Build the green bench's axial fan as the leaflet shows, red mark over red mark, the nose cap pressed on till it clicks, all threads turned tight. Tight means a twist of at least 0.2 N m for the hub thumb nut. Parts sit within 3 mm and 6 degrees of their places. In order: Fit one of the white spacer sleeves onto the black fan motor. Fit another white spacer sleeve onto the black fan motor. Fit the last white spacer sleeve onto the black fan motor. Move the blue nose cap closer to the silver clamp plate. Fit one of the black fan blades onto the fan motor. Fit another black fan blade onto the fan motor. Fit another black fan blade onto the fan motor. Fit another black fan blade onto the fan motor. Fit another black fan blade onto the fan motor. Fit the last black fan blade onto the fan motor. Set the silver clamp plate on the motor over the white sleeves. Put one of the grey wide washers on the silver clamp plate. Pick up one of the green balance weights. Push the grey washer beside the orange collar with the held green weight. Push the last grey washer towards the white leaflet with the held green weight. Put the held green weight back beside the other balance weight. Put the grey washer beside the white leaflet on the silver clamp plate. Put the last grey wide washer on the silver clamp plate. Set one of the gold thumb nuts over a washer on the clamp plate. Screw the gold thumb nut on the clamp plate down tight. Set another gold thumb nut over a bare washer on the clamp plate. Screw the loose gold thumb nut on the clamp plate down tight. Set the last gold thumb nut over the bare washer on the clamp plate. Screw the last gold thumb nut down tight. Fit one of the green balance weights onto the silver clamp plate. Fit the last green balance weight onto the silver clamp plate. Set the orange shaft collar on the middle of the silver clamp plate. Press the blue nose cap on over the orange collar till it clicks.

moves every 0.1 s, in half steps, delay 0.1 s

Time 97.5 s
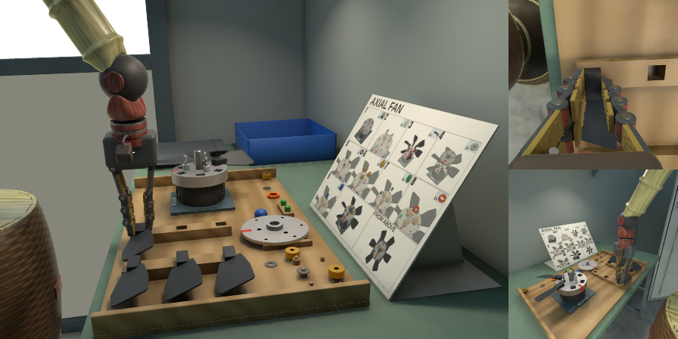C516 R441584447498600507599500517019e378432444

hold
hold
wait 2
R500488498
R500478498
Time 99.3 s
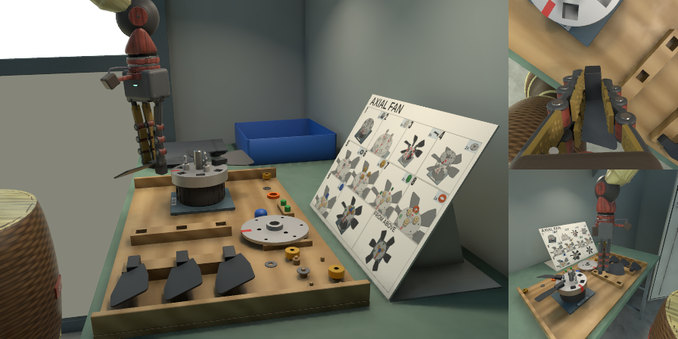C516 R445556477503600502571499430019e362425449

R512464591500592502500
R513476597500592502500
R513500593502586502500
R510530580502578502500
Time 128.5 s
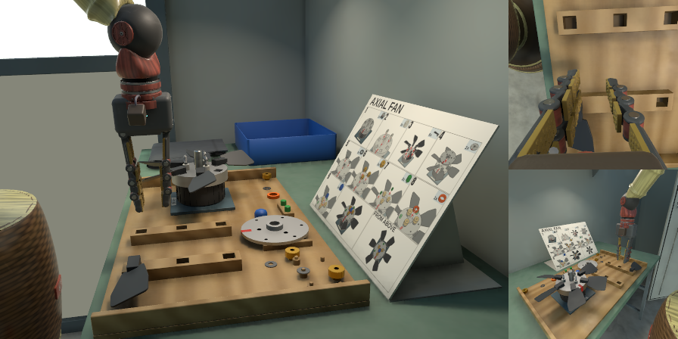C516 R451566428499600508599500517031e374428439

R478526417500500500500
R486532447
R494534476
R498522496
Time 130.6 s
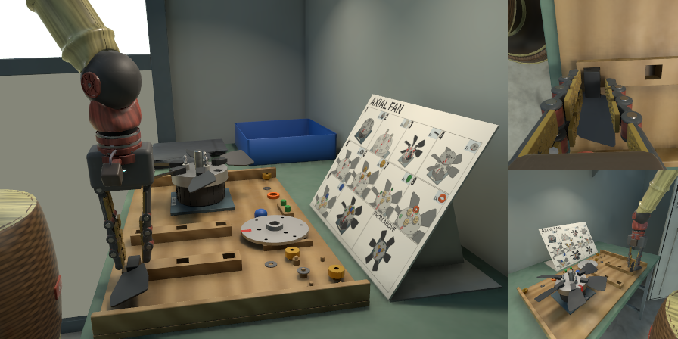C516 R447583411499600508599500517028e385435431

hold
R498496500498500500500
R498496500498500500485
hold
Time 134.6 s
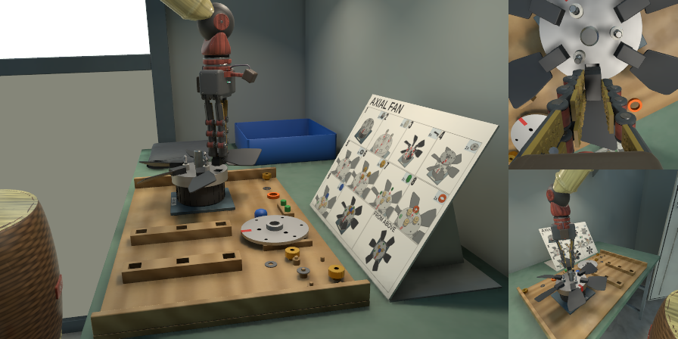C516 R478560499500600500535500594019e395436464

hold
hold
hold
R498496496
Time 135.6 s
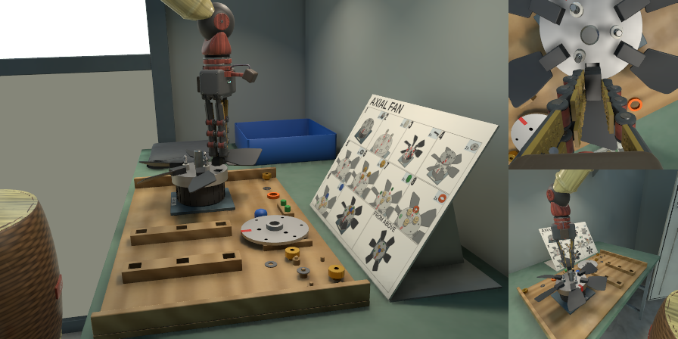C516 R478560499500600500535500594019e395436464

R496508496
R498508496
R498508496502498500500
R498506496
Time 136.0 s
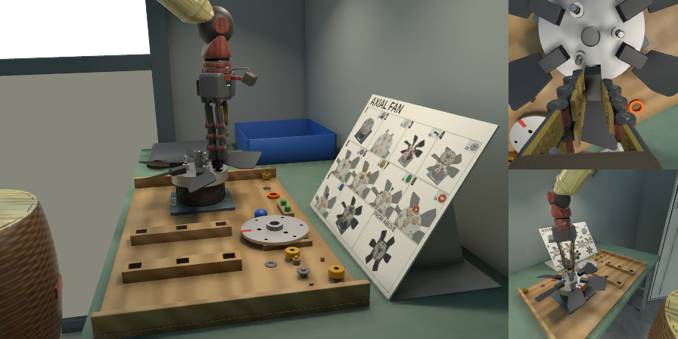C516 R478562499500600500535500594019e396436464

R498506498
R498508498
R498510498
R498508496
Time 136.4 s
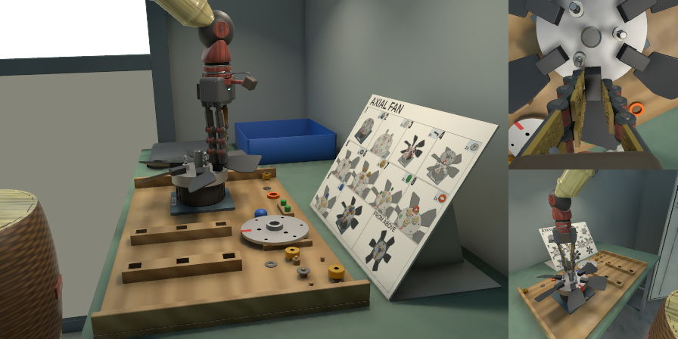C516 R478564499500600500535500594019e397437465

R498508498
R498508498
R498508498
R498504496
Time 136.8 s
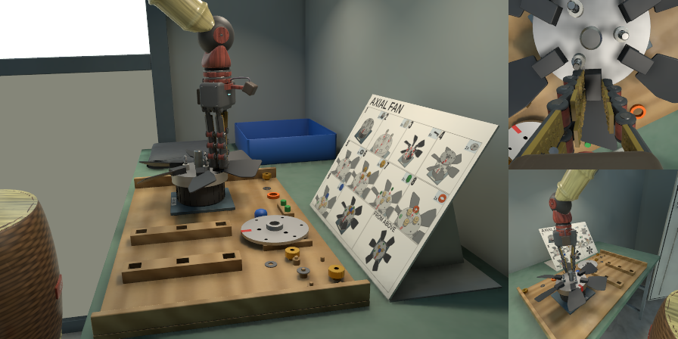C516 R478567499500600500535500594019e398438465

hold
hold
R498498498500500500510
R498498498500500500508
hold
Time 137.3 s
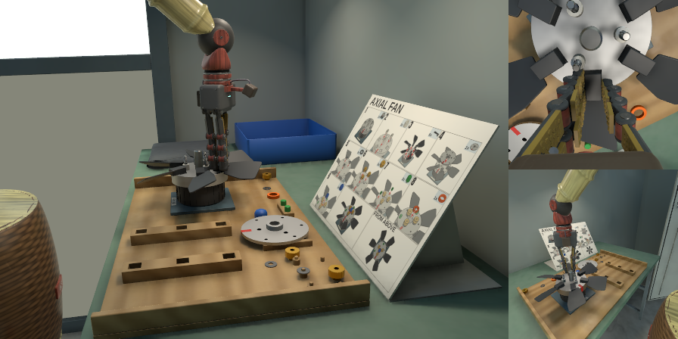C516 R478568499500600501535499594019e398438465

hold
hold
hold
hold
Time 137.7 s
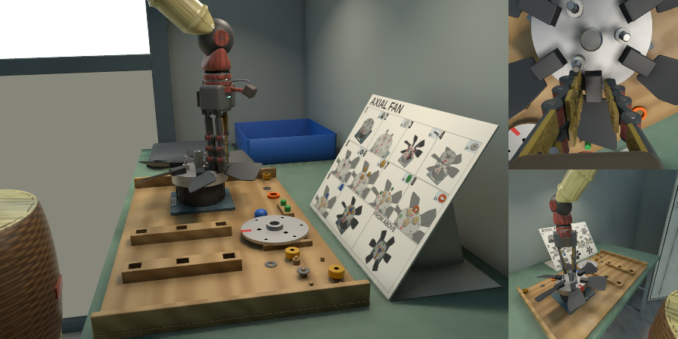C516 R478568499500600500535500594027e398438465

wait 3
R500478496
R502456496500504500518
R507442485500520500500
R512446473500542500500
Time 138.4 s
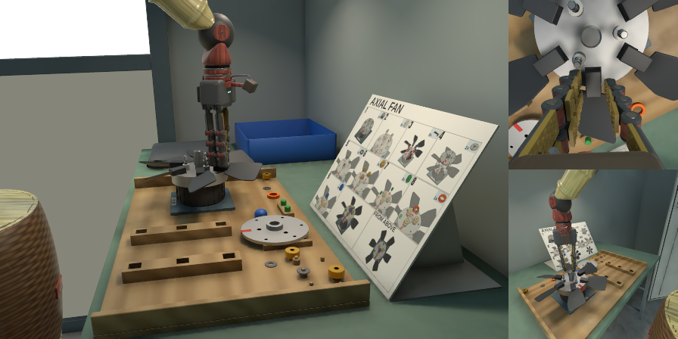C516 R478562498500600500537500593027e395436464

R521472460500566500500
R527500454498584500500
R527514452498592500500
R527512454500594500500
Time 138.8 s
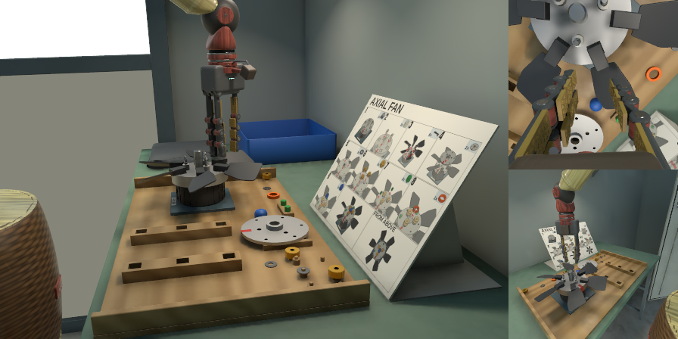C516 R482558491500600500573500568044e396436461

R523508456500594498500
R521508458498594498500
R521510460498594500500
R523510460500594500500
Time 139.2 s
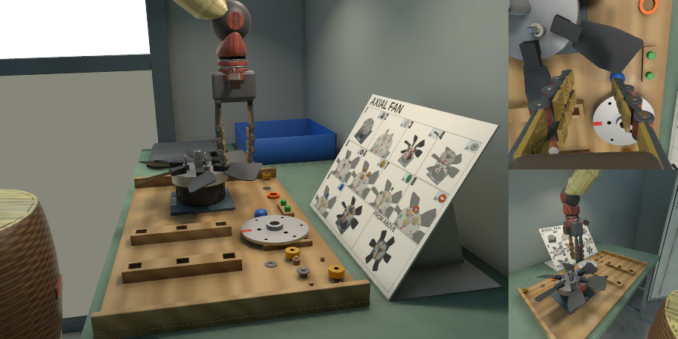C516 R488561482500600500600500504045e400437459

R523510460500592498500
R521510460498592498500
R519508463498594500500
R521508462500594500500
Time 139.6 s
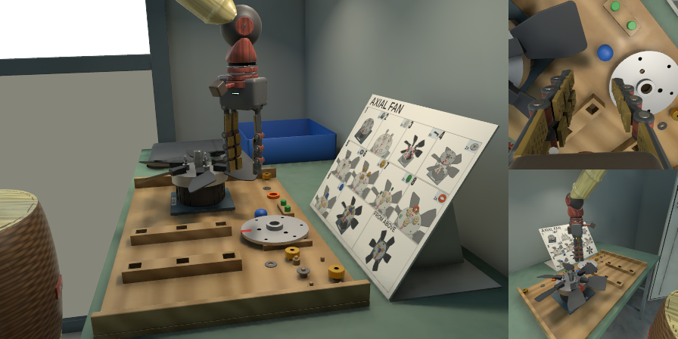C516 R494564473500600500573500432045e406440455

R521510460500594498500
R521510460500594498500
R523508460500594500500
R523510460500592500500
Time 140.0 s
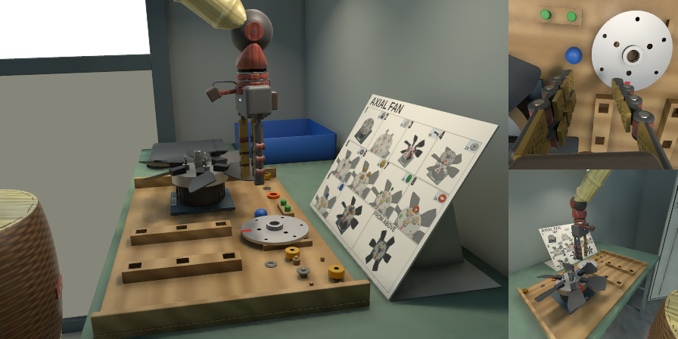C516 R498566466500600500519500402045e409442453

R525512456498592500500
R525512456498594500500
R527516454500594498500
R527520454500588498500
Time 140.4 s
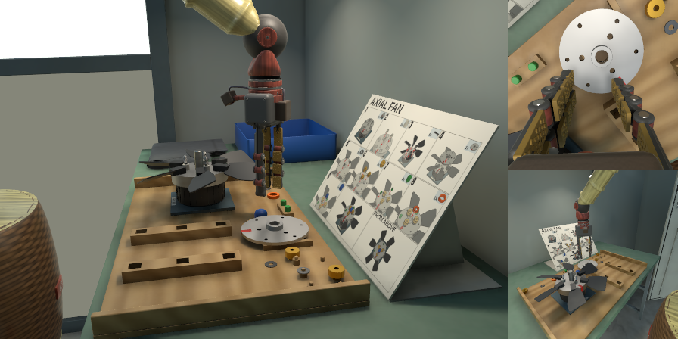C516 R505570455500600500444500417045e416446449

R516530467500562498500
R507532485498532498500
R498520496498512500500
R498504502
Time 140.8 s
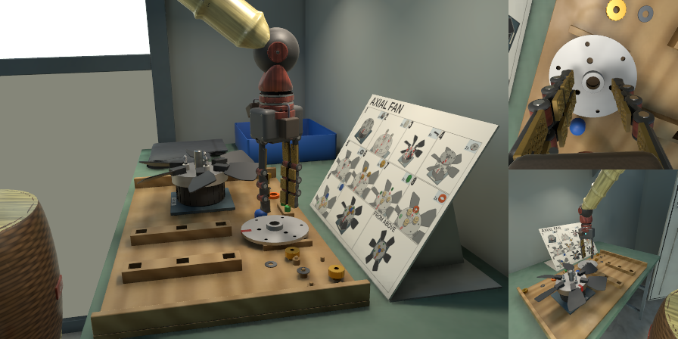C516 R508576449500600500417500445045e419449447

hold
hold
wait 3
R496496500
hold
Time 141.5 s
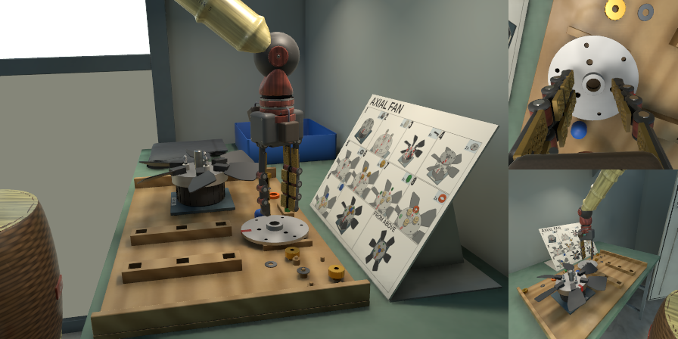C516 R508577450500600500416500446045e420450447

hold
hold
R498508502500500500497
R498520502
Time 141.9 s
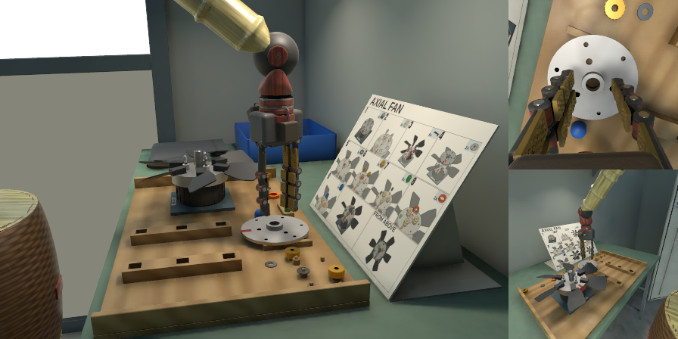C516 R508578450500600500416500446045e420450447

R498530502
R498530500
R498524500
R498516498
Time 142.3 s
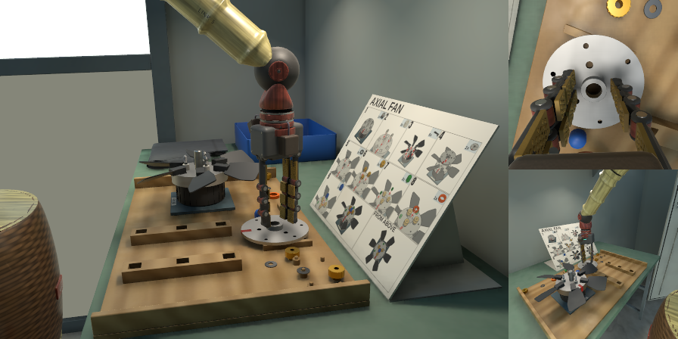C516 R508585450500600500416500446042e423453448

R496508500
hold
hold
R498496498500500500483
hold
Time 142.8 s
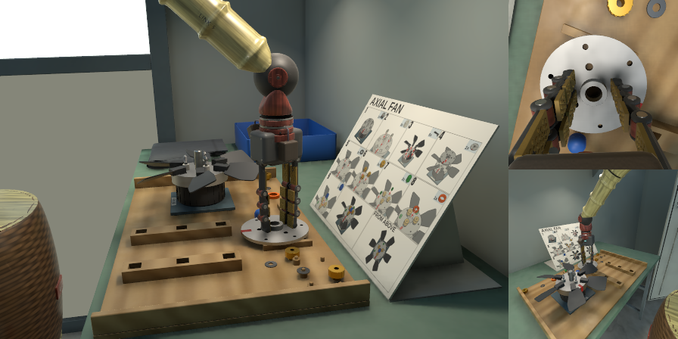C516 R508586450500600500416500446042e423454448

hold
hold
hold
R498498500
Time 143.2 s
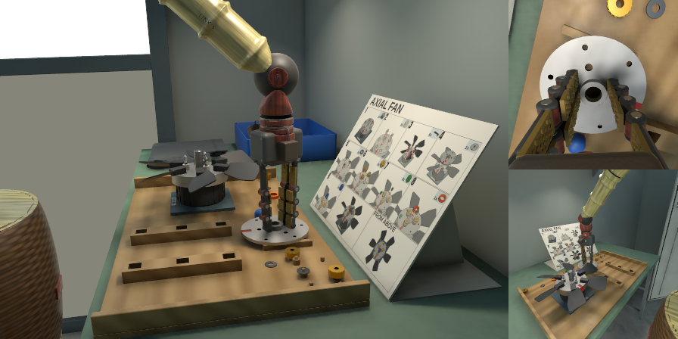C516 R508586450500600500416500446031e423454447

hold
R498498500500500498492
hold
hold
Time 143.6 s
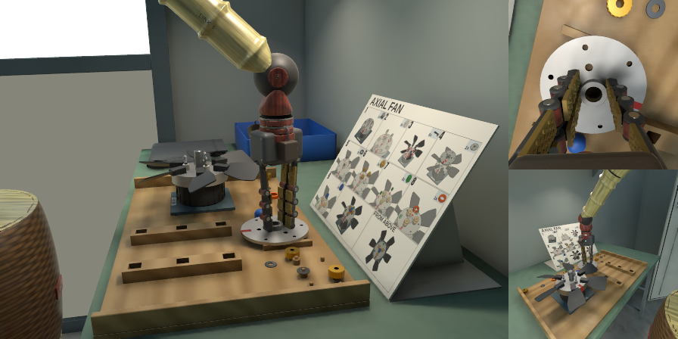C516 R508586450500600499416500446031e423454448

hold
hold
hold
hold
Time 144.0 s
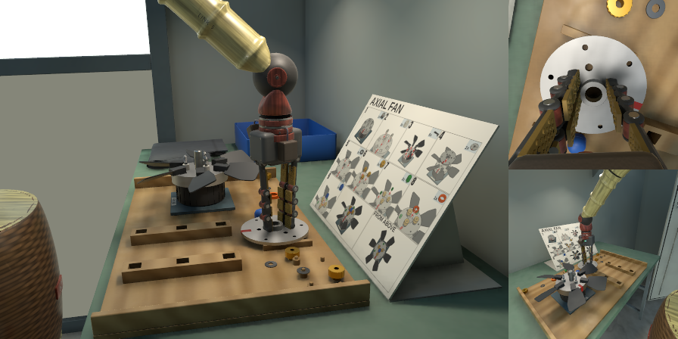C516 R508586450500600499416500446031e423454448

R500488500
R498474500
R496452502
R491434509
R476418528
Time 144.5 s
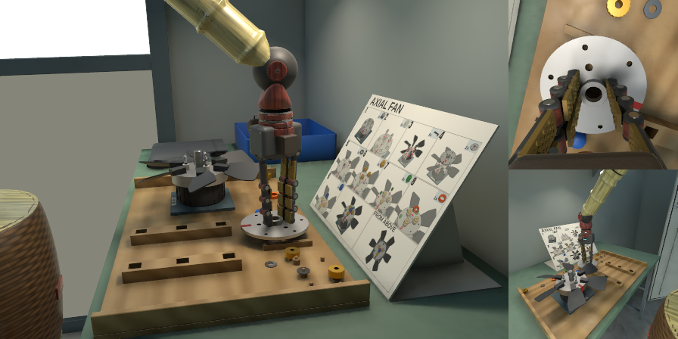C516 R508580451501600500416500446031e419449448

R459412547
R448416560
R442424566500502502500
R437440573
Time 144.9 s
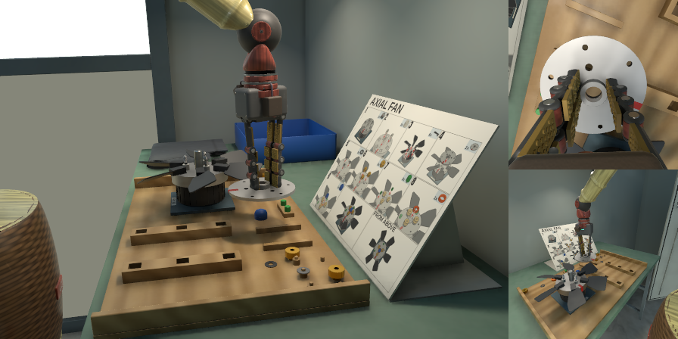C516 R500565459501600499416501446031e409441451

R431456579
R430468583
R428472583
R428476583
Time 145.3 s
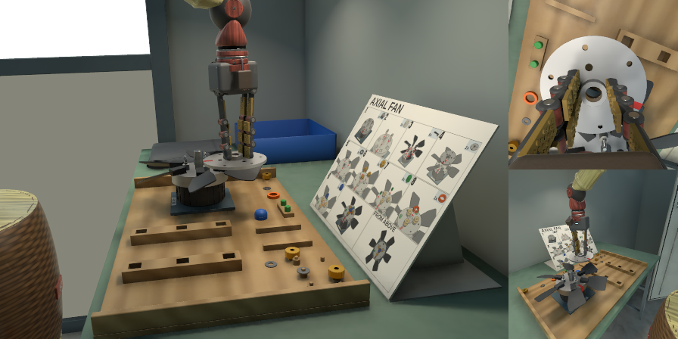C516 R486555476501600499416500446031e396434456

R428476583
R429476581
R435482573
R455502549
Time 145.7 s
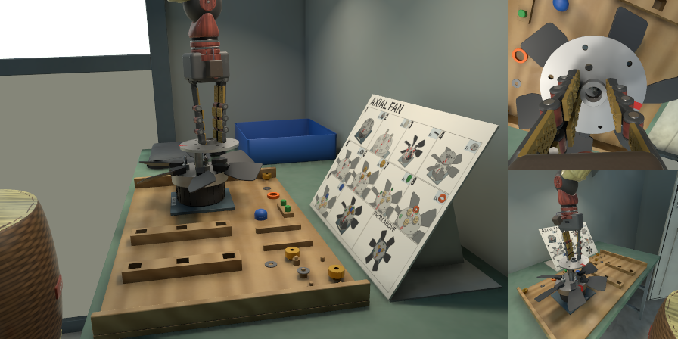C516 R471550495501600499416500446031e385430460

R476518526
R491518509
R498504500
hold
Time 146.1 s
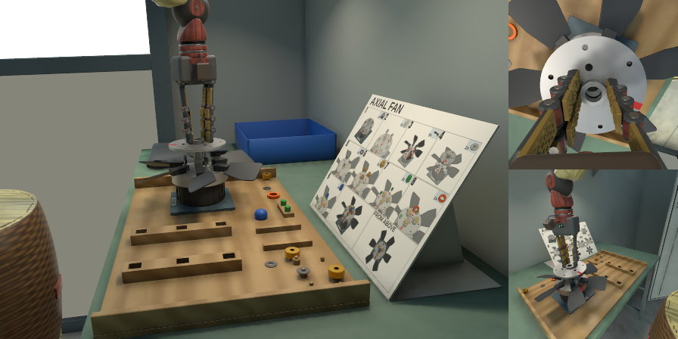C516 R465553502500600499416500446031e383430462

hold
hold
hold
R500498498
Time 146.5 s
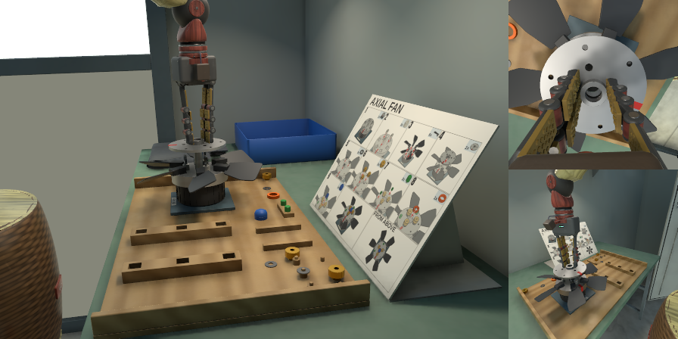C516 R465553502500600500416500446031e383430462

R498502498
R498506498
R498508498
R498508498
